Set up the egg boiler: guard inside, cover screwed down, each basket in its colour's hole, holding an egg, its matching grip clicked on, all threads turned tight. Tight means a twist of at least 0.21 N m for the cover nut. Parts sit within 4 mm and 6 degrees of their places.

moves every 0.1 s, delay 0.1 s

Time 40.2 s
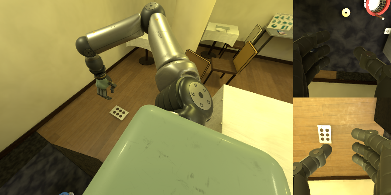C551 R438623355500600500455500411031t500475645i523523647m500523647r477523647e507527370 L368626215500600501455500411036t500528645i523474647m500474647r477473647e393532150 E437552

B500463500
B500468500
B500472501
B499477501
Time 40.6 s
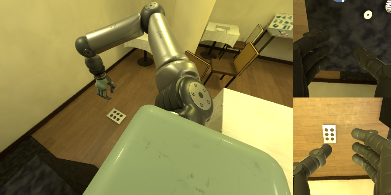C551 R437623355500600500456500410031t500475645i523523647m500523647r477523647e506527369 L367626214500600501455501411036t500528645i523474647m500474647r477473647e392532149 E437552

B499481500
B500485499
B500491500
B500496500
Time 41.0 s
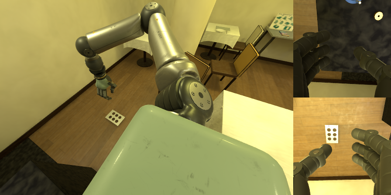C551 R437623355500600500455500410031t500475645i523523647m500523647r477523647e505527368 L367626214500600501455500411036t500528645i523474647m500474647r477473647e391532148 E437552

L499500497 B501498500
B505494500
B509489501
B512484500
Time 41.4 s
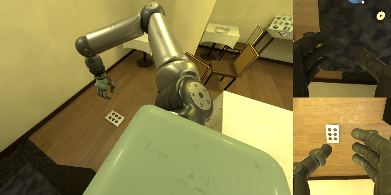C551 R437622356500600501455501410031t500475645i523523647m500523647r477523647e505527371 L367626215500600501455501411036t500528645i523474647m500474647r477473647e391532151 E437552

B515479500
B519473500
B523469500
B525466500
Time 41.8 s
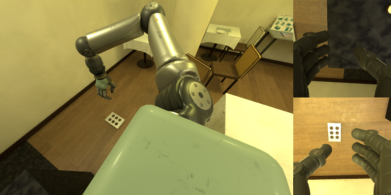C551 R437623355500600500455500411031t500475645i523523647m500523647r477523647e505527371 L367626215500600501455501411036t500528645i523474647m500474647r477473647e391532152 E437552

B528463500
B532458500
B534455500
B536452500
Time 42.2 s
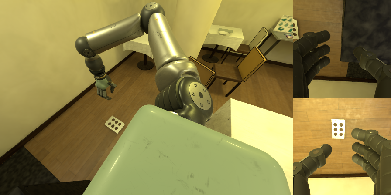C551 R437622355500600500455500410031t500475645i523523647m500523647r477523647e505527372 L367626215500600501455501411036t500528645i523474647m500474647r477473647e391532153 E437552

B538449501
B539447501
B540446500
B542444500
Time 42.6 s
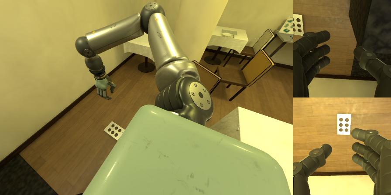C551 R438623355500600500455500410031t500475645i523523647m500523647r477523647e505527372 L368626215500600501455501411036t500528645i523474647m500474647r477473647e391532152 E437552

B543443500
B543441500
B542443500
B542444500
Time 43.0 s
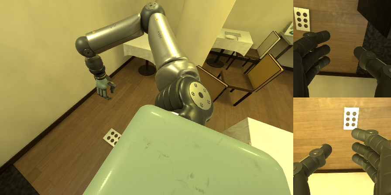C551 R438623355500600500455500410031t500475645i523523647m500523647r477523647e505527372 L368626215500600501455501411036t500528645i523474647m500474647r477473647e391532152 E437552

B542444500
B541445501
B540446501
B539447500
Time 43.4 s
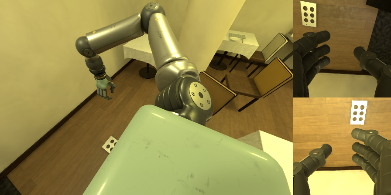C551 R438623355500600500455500410031t500475645i523523647m500523647r477523647e505527372 L368626215500600501455501411036t500528645i523474647m500474647r477473647e391532152 E437552

B537451500
B535453500
B531458500
B530460500
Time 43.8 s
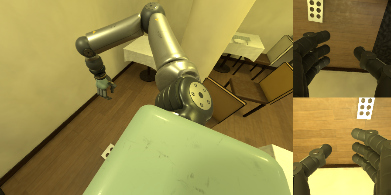C551 R438623355500600500455500410031t500475645i523523647m500523647r477523647e506527370 L368626214500600500455500411036t500528645i523474647m500474647r477473647e391532150 E437552

B527464500
B524467500
B521472500
B518477500
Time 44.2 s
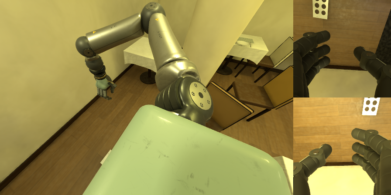C551 R438623355500600500455500410031t500475645i523523647m500523647r477523647e506527369 L368626214500600501455500411036t500528645i523474647m500474647r477473647e391532149 E437552

B514482500
B510487500
B506492500
B502496500
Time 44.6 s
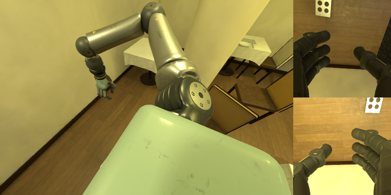C551 R438623354500600500455500410031t500475645i523523647m500523647r477523647e506527368 L368626214500600501455500411036t500528645i523474647m500474647r477473647e392532147 E437552

hold
hold
hold
hold
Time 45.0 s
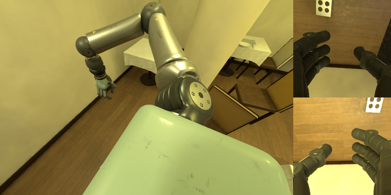C551 R438622355500600500455500410031t500475645i523523647m500523647r477523647e506527369 L368626215500600501455501411036t500528645i523474647m500474647r477473647e391532149 E437552

hold
hold
hold
hold
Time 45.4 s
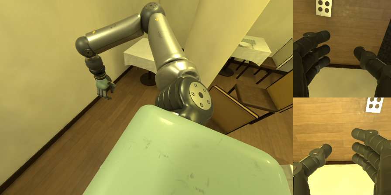C551 R438623355500600500455500410031t500475645i523523647m500523647r477523647e506527368 L368626215500600501455501411036t500528645i523474647m500474647r477473647e392532148 E437552

hold
hold
E514500
E540500
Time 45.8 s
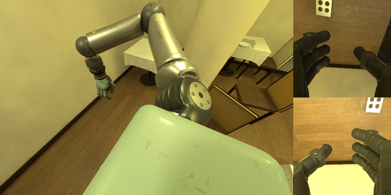C551 R438623355500600500455500411031t500475645i523523647m500523647r477523647e506527368 L367626215500600501455501411036t500528645i523474647m500474647r477473647e391532149 E437552

E573500
E605500
E629500
E641500
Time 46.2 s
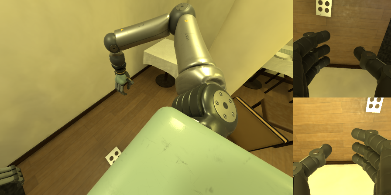C551 R481623369500600500429500430031t500475645i523523647m500523647r477523647e550527359 L369626259500600501428501430036t500528645i523474647m500474647r477473647e370532188 E456552

E641500
E626500
E601500
E567500
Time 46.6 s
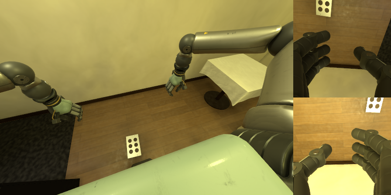C551 R560623356500600500402500482031t500475645i523523647m500523647r477523647e612527309 L406626327501600501402501482036t500528645i523474647m500474647r477473647e368532268 E490552

hold
hold
hold
hold
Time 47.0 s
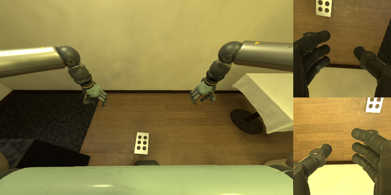C551 R581623344500600500400500499031t500475645i523523647m500523647r477523647e624527289 L424626342501600500400501499036t500528645i523474647m500474647r477473647e376532290 E500552

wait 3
R500500499 L500500499
R500503499e498503502 L500503499e502504502
R500506499e498507502 L500506499e502507502
R500509498e499511502 L500509498e501510502
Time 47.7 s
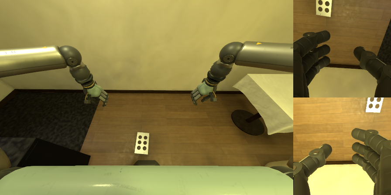C551 R581623344500600500400500499031t500475645i523523647m500523647r477523647e624527289 L424626342501600500400501499036t500528645i523474647m500474647r477473647e376532291 E500552

R500512498e499513502 L500512499e501513502
R500515499e498516502 L500515499e502517502
R500517499e498519502 L500518498e502519501
R500520499e498522502 L500521498e501522502
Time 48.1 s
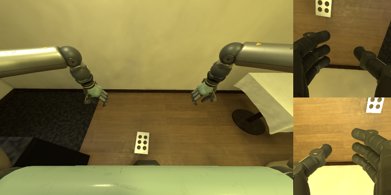C551 R581623344500600500400500499031t500475645i523523647m500523647r477523647e624528289 L424626342501600500400501499036t500528645i523474647m500474647r477473647e376533291 E500552

R500523499e498523503 L500523499e501523502
R500527499e498524504 L500526499e502524503
R500523499e498522503 L500522499e502522502
R500521499e499522502 L500521499e501522502
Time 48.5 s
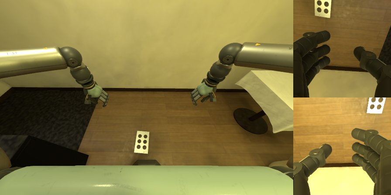C551 R581625343500600500400500499031t500475645i523523647m500523647r477523647e624529289 L424628342501600500400501499036t500528645i523474647m500474647r477473647e376534291 E500552

R500518498e499520502 L500519499e501520502
R500517498e499518502 L499517498e501518502
R499514499e498516502 L499514499e501516501
R500516499e498518502 L500517499e502518502
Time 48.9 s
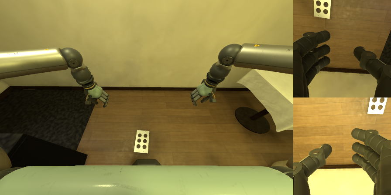C551 R581625343500600500400500499031t500475645i523523647m500523647r477523647e624529289 L424628342501600500400501499036t500528645i523474647m500474647r477473647e376534291 E500552

R500517499e498519502 L500518499e502519502
R500520499e498520502 L500519499e502520502
R500521499e498521502 L500520499e502521502
R500520498e499521502 L500520499e501521502
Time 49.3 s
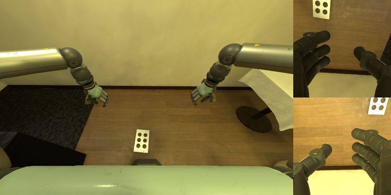C551 R581625344500600500400500499031t500475645i523523647m500523647r477523647e624529289 L424628342501600500400501499036t500528645i523474647m500474647r477473647e376534291 E500552

R500516498e499518502 L500517499e501518502
R500515499e498517502 L500515498e501517501
R500518499e498519502 L500517499e502519501
R500520499e498521502 L500520499e502521502
